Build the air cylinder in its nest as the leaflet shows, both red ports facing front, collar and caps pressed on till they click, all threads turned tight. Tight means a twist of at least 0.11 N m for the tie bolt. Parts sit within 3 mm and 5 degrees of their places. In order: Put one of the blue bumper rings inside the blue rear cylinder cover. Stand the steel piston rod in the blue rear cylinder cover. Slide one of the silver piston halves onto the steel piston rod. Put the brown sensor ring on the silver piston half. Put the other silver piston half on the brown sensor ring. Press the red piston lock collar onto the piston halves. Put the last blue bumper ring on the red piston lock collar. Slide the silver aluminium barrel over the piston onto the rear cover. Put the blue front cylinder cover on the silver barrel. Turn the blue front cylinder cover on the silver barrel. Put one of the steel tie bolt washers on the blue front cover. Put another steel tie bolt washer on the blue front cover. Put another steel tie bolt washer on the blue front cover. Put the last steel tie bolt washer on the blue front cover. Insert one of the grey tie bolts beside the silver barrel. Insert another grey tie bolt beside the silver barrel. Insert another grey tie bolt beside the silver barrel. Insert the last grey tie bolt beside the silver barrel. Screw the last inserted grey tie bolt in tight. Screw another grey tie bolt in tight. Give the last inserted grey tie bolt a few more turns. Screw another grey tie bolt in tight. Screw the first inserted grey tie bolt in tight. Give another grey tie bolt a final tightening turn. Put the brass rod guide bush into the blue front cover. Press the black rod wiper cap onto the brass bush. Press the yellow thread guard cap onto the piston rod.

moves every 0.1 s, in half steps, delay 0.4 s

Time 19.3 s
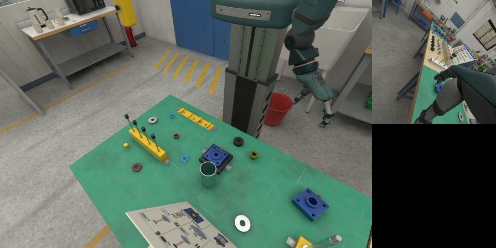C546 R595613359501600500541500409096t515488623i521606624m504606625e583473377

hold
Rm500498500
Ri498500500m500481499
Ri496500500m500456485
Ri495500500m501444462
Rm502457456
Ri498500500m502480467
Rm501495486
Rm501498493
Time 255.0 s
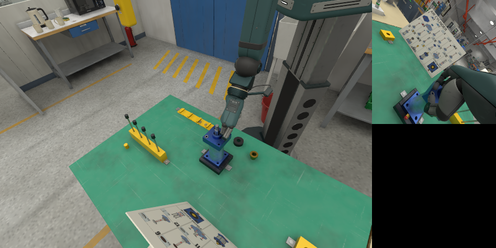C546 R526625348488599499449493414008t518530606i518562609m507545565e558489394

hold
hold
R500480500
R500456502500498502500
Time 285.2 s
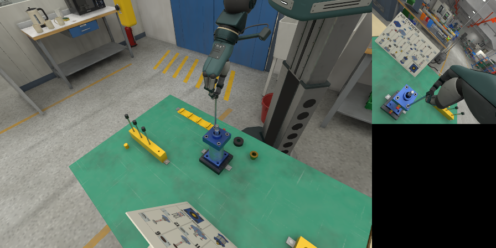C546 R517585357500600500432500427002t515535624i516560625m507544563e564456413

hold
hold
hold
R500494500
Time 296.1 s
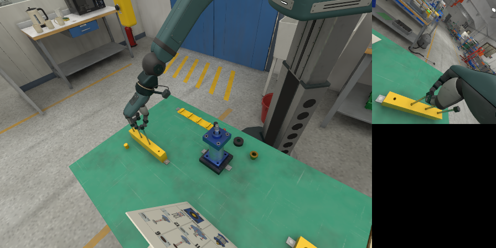C546 R447621365500600500413500451002t515535624i516560626m506544566e533518417

R550430481500494500500
R572440473500490498500
R584448467502488498500
R586450465502488498500
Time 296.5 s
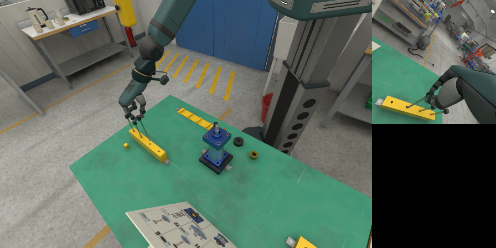C546 R448607364499600500413499450002t515535624i516560626m506545564e533505417

R588450465500488498500
R588450465500488498500
R588452465500486500500
R590454463502484498500
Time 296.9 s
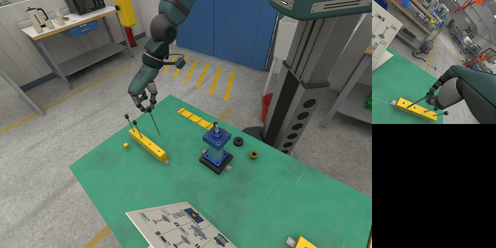C546 R464594358499600500417499444002t515535624i516560626m506545563e540486415

R592456461502484498500
R592460461500486498500
R594468461500484498500
R596478461500482498500
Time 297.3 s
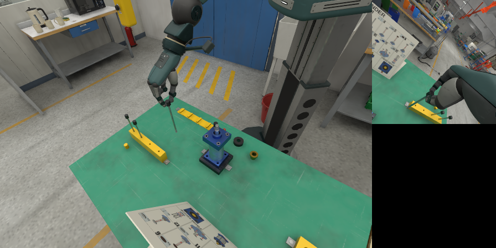C546 R483584352499600500423499436002t515535624i516560626m506545563e550471413

R592504463500484500500
R582528467500486498500
R554540477500490498500t502508498m500500499
R526540486
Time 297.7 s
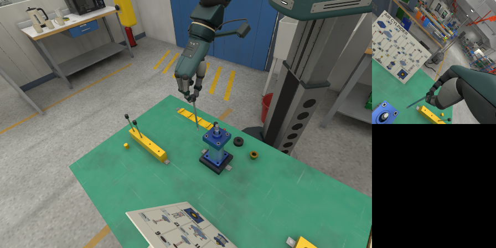C546 R502576344500600500431500428002t515535624i516560626m506545563e561460412

R510526494500498500500
hold
hold
hold
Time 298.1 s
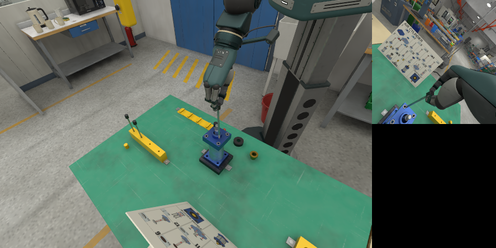C546 R516581339500600500438500422002t515535624i516560626m507545563e566460408

R498502498
R496506494
R498510496
R500510498
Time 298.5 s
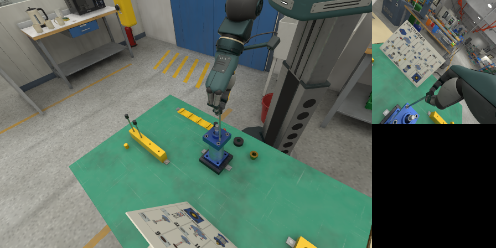C546 R517584339500600500438500421002t515535624i516560626m507545563e566462406

R500508500
R500508500
hold
hold
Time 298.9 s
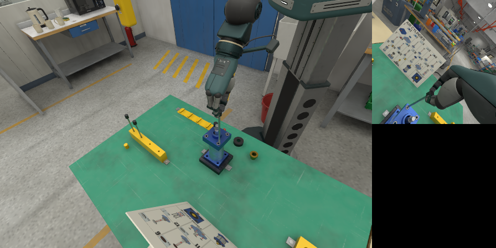C546 R517585338500600500438500421002t515535624i516560626m507545563e565463406

hold
hold
R502512506
R502524510
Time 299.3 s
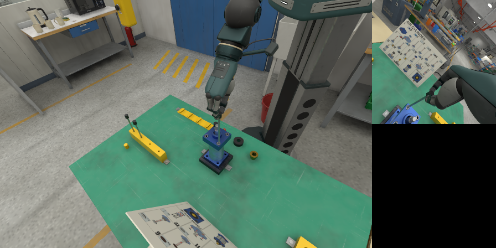C546 R517587337500600500438500421002t515535624i516560626m507545563e565464405

R502534510
R502542508
R504552506
R502558502
R500560500
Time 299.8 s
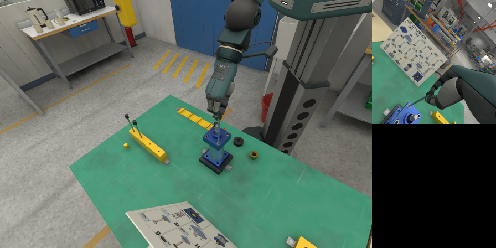C546 R517589339500600500438500421003t515535624i516560626m507545563e564465404

R500560500
R502560502
R502556502
R500540500
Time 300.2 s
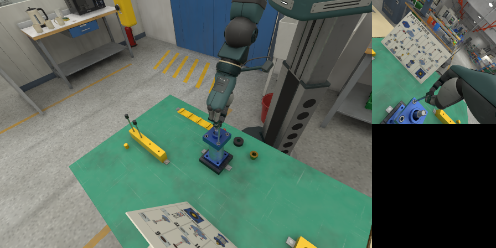C546 R517600340500600500438500421003t515535624i516560626m507545563e561472401

R500524500
R500516502
R500514502
hold
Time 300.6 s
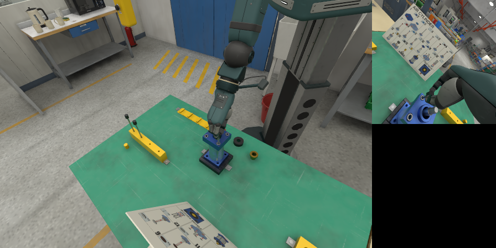C546 R518613340500600500438500421003t516535624i516560626m507545563e558483397

hold
hold
Rt501504499i501496499
Rt500499500i500499500
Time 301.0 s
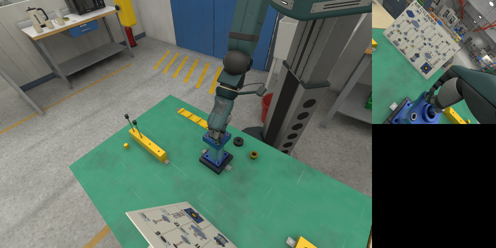C546 R517617339500600500438500421002t516535624i516560626m507545563e557486396

Rt500498500i500502500
Rt500496500i499504500
Rt500492500i500508500m500500502
Ri500508499m500497504
Ri500504500m500500505
R500500500t499498500m500499507
Rt499499500i500499500m500500506
